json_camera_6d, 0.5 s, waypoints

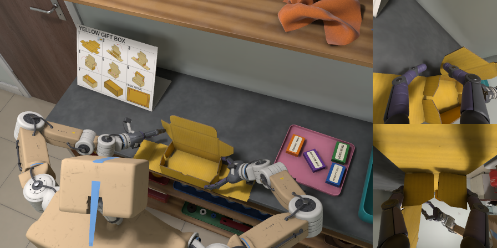R 107 186 1504, -67 10 74, -40 79 -47, 118, tips 0 -68 148, 0 67 147. L -109 34 1562, 79 -20 59, 55 -22 -81, 34, tips 0 25 146, 0 -25 147. Base. Camera 1397, -11 -55 -83
{"right": {"position": [0.107, 0.186, 1.504], "rotation": [0.626, 0.609, 0.487, -0.401, 0.787, -0.468], "gripper": 0.118, "thumb": [0.000, -0.068, 0.148], "index": [0.000, 0.067, 0.147]}, "left": {"position": [-0.109, 0.034, 1.562], "rotation": [-0.290, -0.955, 0.065, 0.547, -0.221, -0.808], "gripper": 0.034, "thumb": [0.000, 0.025, 0.146], "index": [0.000, -0.025, 0.147]}, "base": [0.000, 0.000, 0.000]}

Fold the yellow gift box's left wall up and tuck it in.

{"right": {"position": [0.106, 0.189, 1.506], "rotation": [0.631, 0.602, 0.488, -0.389, 0.791, -0.473], "gripper": 0.104, "thumb": [0.000, -0.050, 0.152], "index": [0.000, 0.035, 0.150]}, "left": {"position": [-0.148, 0.096, 1.550], "rotation": [-0.449, -0.727, 0.519, 0.197, -0.647, -0.736], "gripper": 0.035, "thumb": [0.000, 0.026, 0.146], "index": [0.000, -0.025, 0.147]}, "base": [0.000, 0.000, -0.001]}
